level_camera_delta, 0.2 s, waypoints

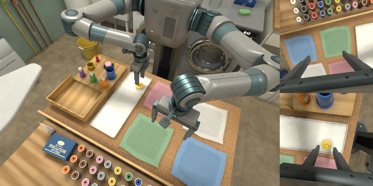R 11 707 584, 0 100 1, 49 -1 87, 53. L 128 581 231, 0 100 0, -85 0 53, 128. Base. Camera 1585, 1 82 57, 100 -2 0

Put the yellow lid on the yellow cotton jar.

R501548500499500500501 L500500500500500500500 B500500500
